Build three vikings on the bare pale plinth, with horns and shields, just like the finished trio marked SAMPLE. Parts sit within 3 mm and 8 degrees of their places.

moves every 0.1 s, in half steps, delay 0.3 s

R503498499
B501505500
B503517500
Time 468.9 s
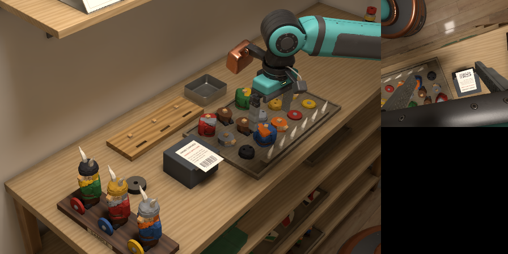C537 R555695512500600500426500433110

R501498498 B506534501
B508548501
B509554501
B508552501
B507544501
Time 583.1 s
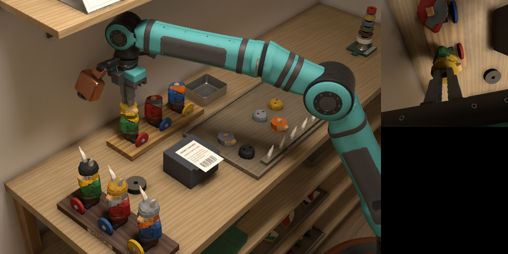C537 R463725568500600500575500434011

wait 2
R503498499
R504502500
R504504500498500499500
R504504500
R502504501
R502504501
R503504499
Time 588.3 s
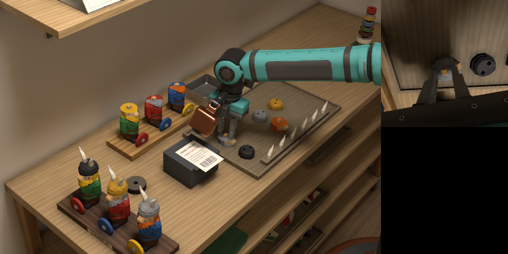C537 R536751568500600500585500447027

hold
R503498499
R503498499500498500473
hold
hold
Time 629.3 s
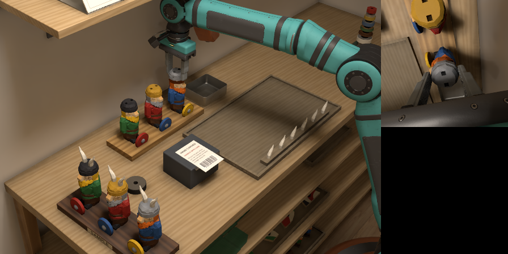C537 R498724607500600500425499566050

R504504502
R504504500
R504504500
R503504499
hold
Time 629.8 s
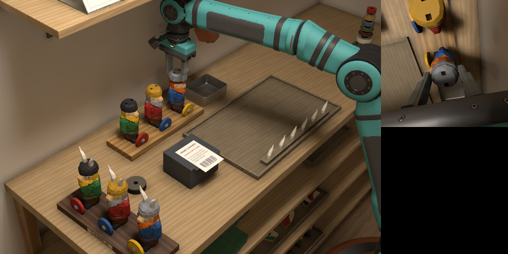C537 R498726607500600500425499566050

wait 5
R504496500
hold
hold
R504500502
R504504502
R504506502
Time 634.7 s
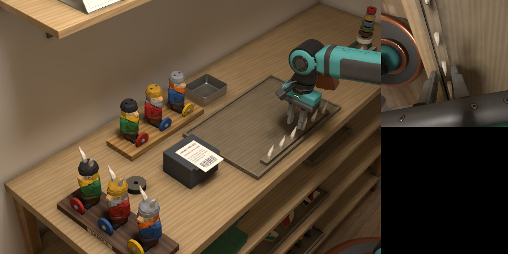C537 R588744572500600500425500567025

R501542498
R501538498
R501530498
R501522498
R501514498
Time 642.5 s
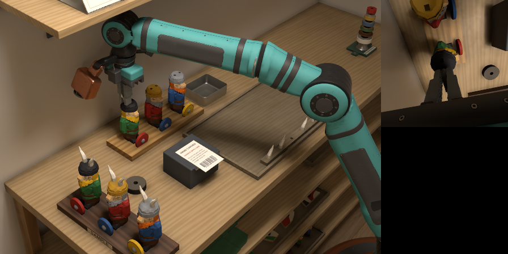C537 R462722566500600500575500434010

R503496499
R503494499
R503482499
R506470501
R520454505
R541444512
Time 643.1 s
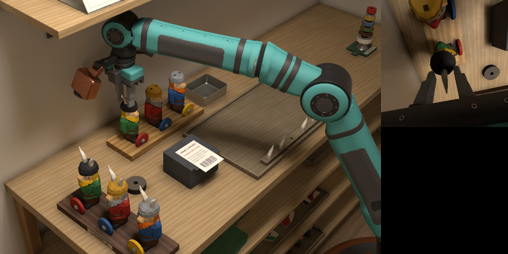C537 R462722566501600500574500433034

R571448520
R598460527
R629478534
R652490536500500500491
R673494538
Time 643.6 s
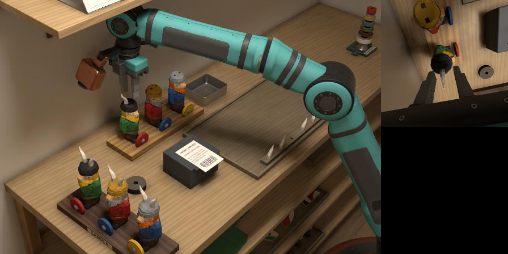C537 R468714568500600500574500433034

R685498533
R690504522
R690512509
R691528495
R690542484
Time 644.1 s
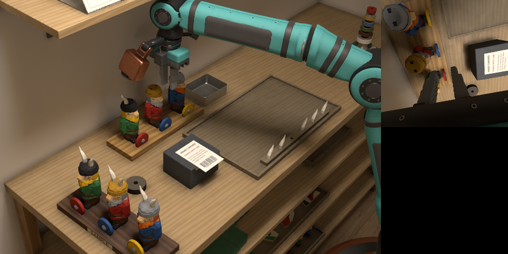C537 R500713575500600500574500433025

R689564468500502500500
R688578456
R682592446
R673596442
R650590443
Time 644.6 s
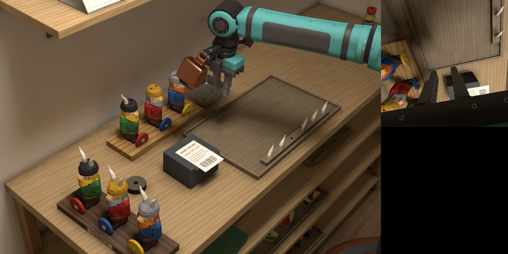C537 R538721573500600500574500433025

R627578448
R597558459
R572542469
R543524481
hold
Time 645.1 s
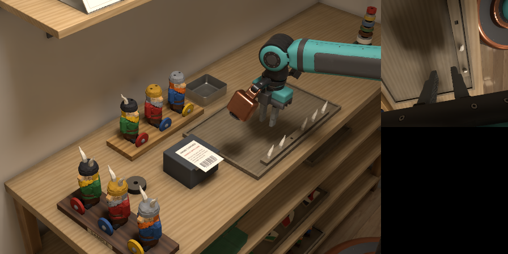C537 R570739562500600500574500433025

R507502495
hold
hold
hold
hold
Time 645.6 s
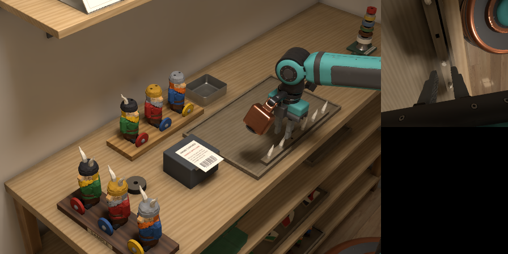C537 R577744559500600500574500433025

R501498498
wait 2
R501508498
R501518498
R499532497500498500500
R499540497
R500542500
R503540499
R503530499
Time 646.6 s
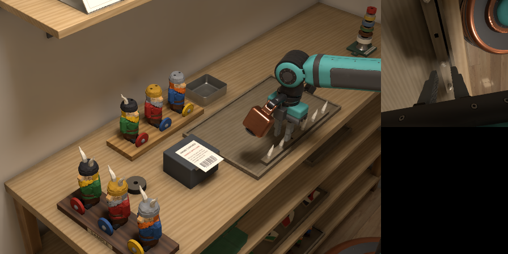C537 R576747559500600500574500433025

R501522498
R501514498
R500508500
hold
hold
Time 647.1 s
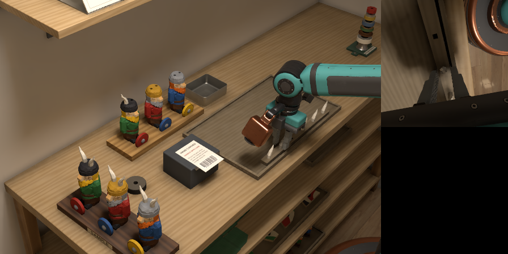C537 R576754558500600500575500433025

R501498498502500501475
hold
hold
R503498499500500500500
hold
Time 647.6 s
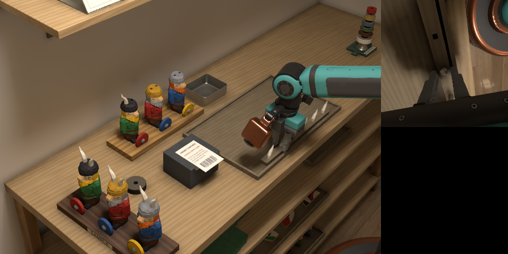C537 R576755559500600500574500433010

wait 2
R501490498
R500480500
R496468500
R490458502
R472440502
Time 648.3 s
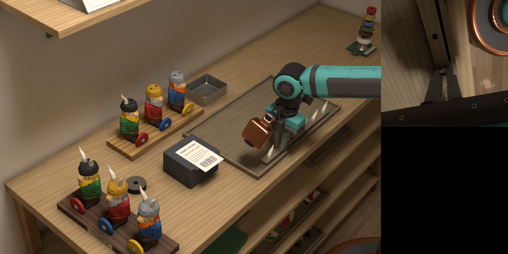C537 R576754558500600500574500433010

R449420503
R416400507
R387386510
R357378513
R333378516
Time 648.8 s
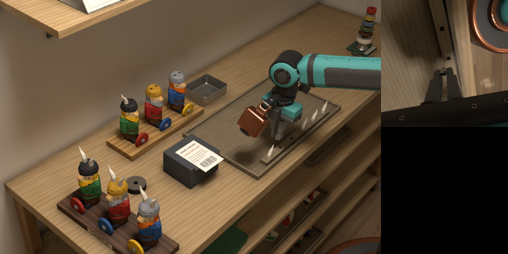C537 R569742559500600500575500433010

R317386517
R309400518
R308424517
R308448517
R308472517499498502500
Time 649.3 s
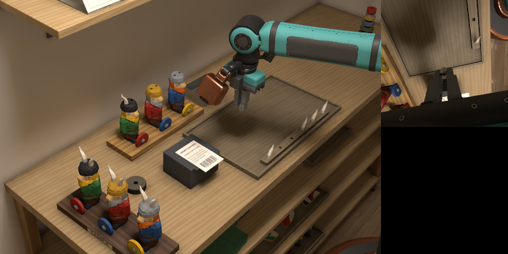C537 R536718563501600500574500433010

R308486517
R309496518
R317500517
R333500516
R356502515
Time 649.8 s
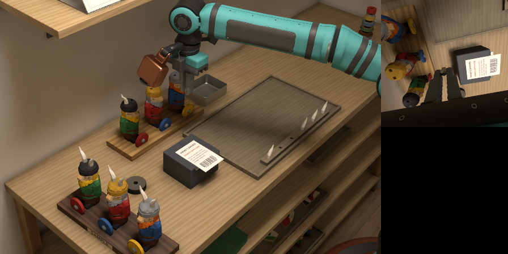C537 R497711566500600500575500434010

R386506512
R417514510
R448520505
R474520503
R491514500
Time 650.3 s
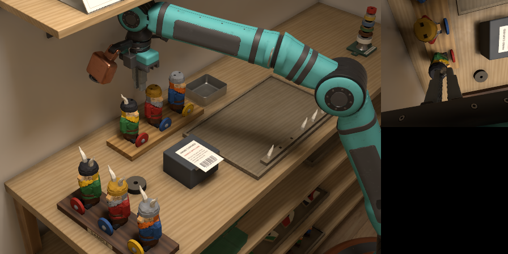C537 R468713569500600500575500434010

hold
hold
hold
hold
hold
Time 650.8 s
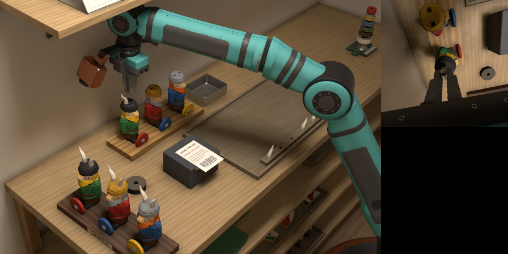C537 R465716569500600500575500434010

hold
R504496502
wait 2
R504502500
R504508500
R504514500
R504516500
R504516500
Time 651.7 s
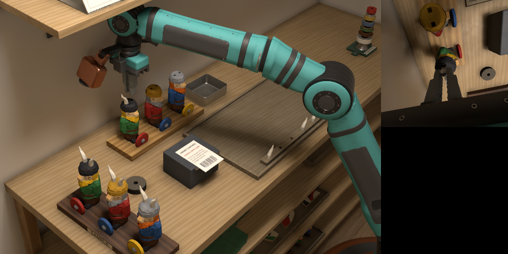C537 R465717569500600500575500434010

R504514500
R502510501
R502506501
hold
R503500499
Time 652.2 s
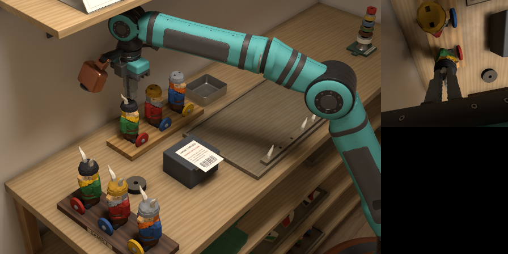C537 R465720570500600500575500434010

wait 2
R503502499
R503504499
R503506499
R503506499
hold
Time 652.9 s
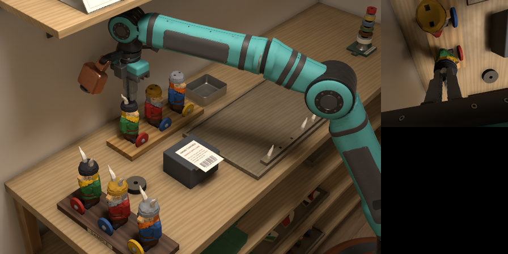C537 R465721570500600500575500434010

R504500500500500500524
hold
hold
hold
R504494502
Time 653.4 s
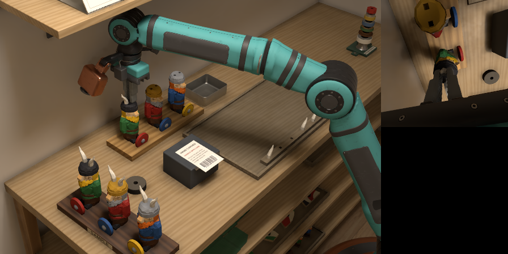C537 R465723569500600500575500434031

R515486514
R531476531
R553472554
R571474572
R594482584
R614490585
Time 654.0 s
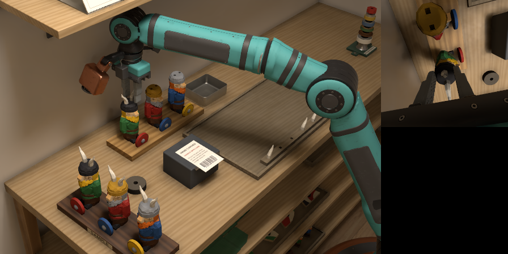C537 R468721572500600500575500434034

R641494576
R663496560
R676496533
R684496508500500500491
R684498486
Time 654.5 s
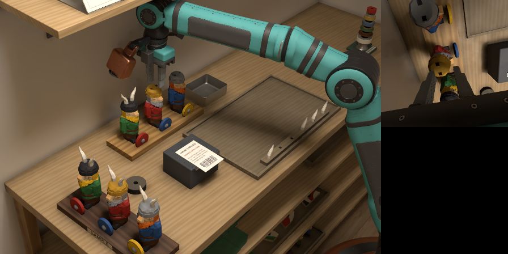C537 R488719588500600500575500434034

R687498471
R687498462
R688498460
R687508462
R686520469501502498500
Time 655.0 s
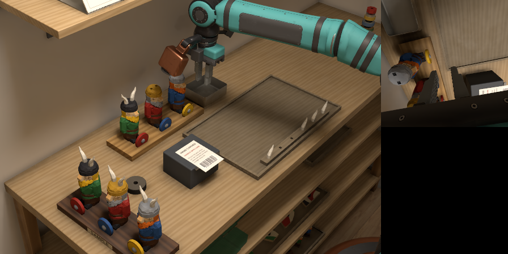C537 R525719588499600500575500434025

R687538476
R683556483
R671574490
R653586494
R628586500
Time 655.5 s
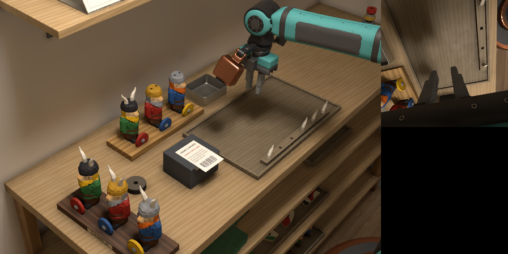C537 R563723582500600500575500434025

R606578502
R583560504
R563544505
R539524502
hold
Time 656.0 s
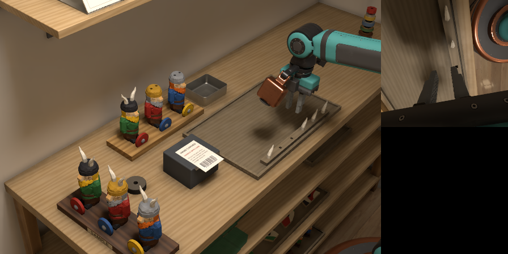C537 R591739581500600500575500433025

hold
hold
R500498500
hold
hold
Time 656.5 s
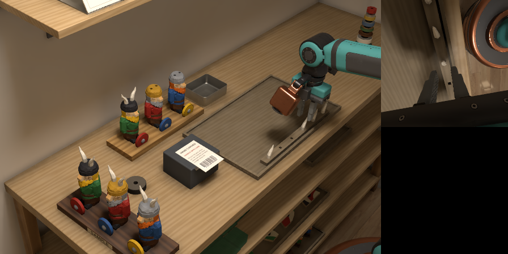C537 R597744582500600500575500433025

hold
R499500497
hold
hold
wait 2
R503508499
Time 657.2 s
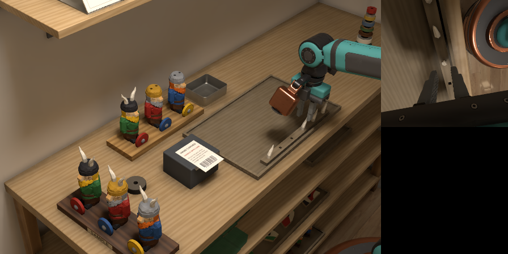C537 R597744582500600500575500433025

R503518499
R503532499
R501540498
R501542498
R501538498
R501528498
R501520498
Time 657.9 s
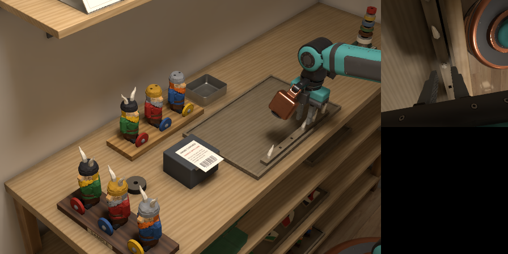C537 R597749582500600500575500433025

R501512498
R501508498
hold
hold
hold
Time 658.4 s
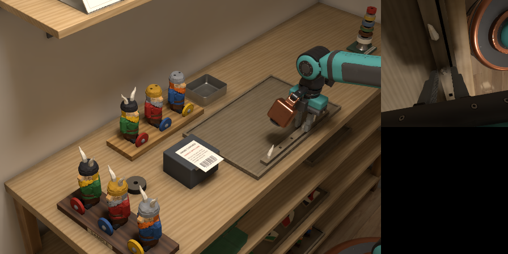C537 R597755582500600500575500433025

R503498499500500500475
hold
hold
hold
hold
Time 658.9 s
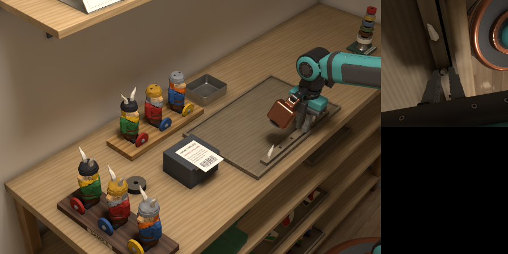C537 R597755582500600500575500433010

hold
R501490498
R501480498
R498468499500502500500
R491458500500508500500
R479438501500516500500
R464418500500526500500
R445398502500538500500
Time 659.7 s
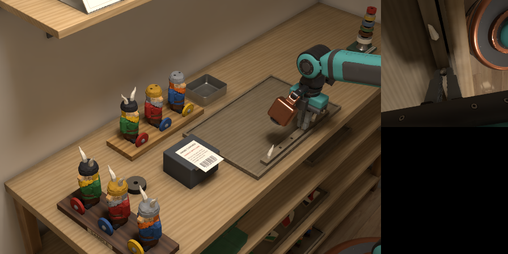C537 R597751582500600500574500433010

R428386502500550500500
R407378502500564500500
R387378501500576500500
R369386503502588501500
R357402504501598503500
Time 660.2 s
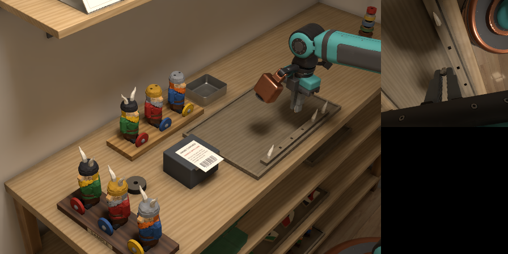C537 R585732582501600500552500415010

R352426504501610503500
R351450503499620502500
R352472504499626502500
R352486504500628500500
R352496504500628500500
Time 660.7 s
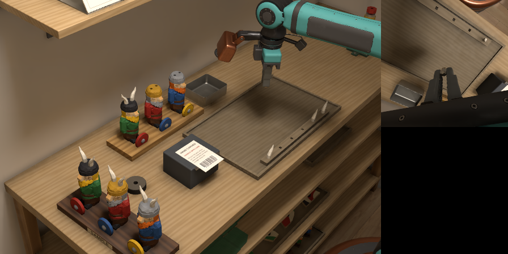C537 R557713583500600500485500401010

R352498504502630501500
R352500504502630501500
R351498503502630501500
R350498505499624502500
R348498504499616502500
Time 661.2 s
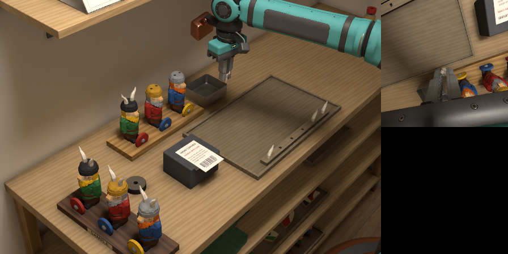C537 R527712584500600500413500451010

R356500506499604502500
R368500505500594500500
R386498503500580500500
R404498503499568502500
R425502502499554502500
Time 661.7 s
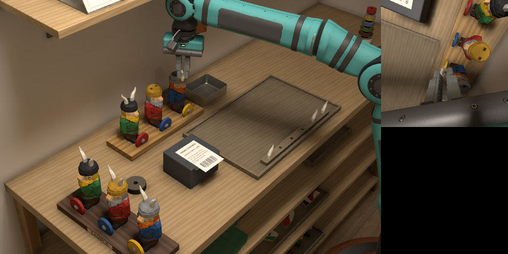C537 R497712585500600500404500528010

R443510502499544502500
R462516503500530500500
R479520501500518500500
R491516500
hold
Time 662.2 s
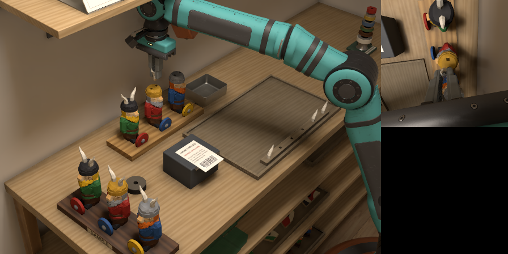C537 R481713586500600500422500563010

hold
hold
hold
hold
hold
R504496500
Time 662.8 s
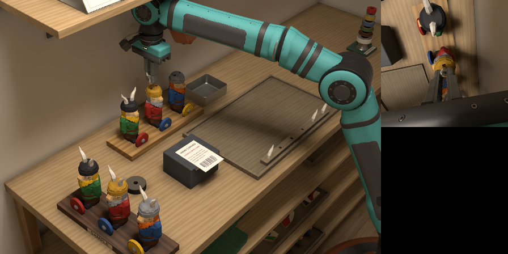C537 R479716586500600500424500565010

R506496501
hold
R504496500
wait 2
R503504499
R503510499
R503516499
R503518499
R503516499
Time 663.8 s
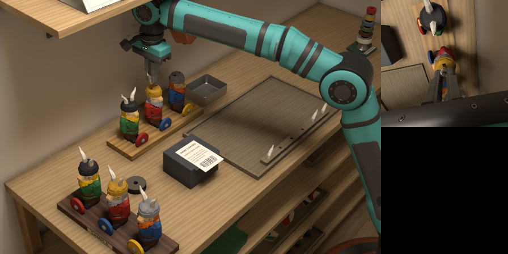C537 R480717586500600500424500565010

R503512499
R502508501
R502506501
R502504501
hold
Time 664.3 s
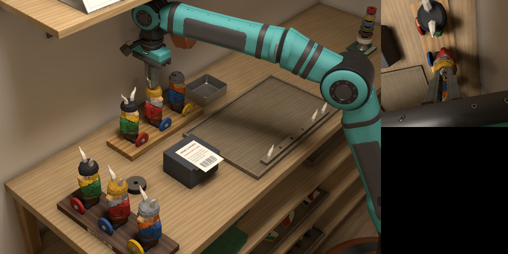C537 R479720586500600500424500565010

hold
hold
R504500500
R504504500
R504506500
R503504499
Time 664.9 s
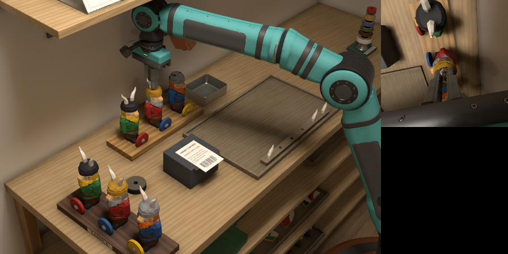C537 R479721586500600500424500565010

hold
R503498499502500501523
hold
hold
hold
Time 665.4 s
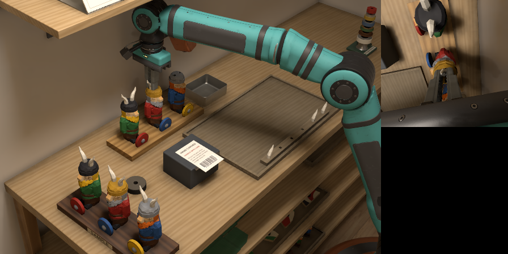C537 R479722586500600500424500565022

hold
R503486499
R504474500
R516462499
R533456501
R564464501
R594476500
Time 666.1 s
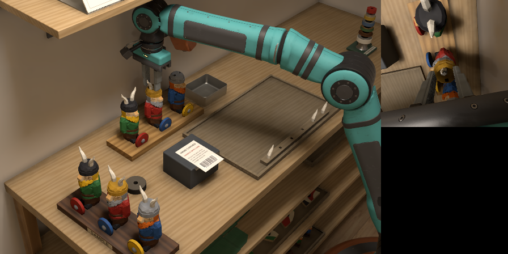C537 R480720586500600501424499565033

R627488497
R652494492500502500492
R670500483
R677506473
R675518459
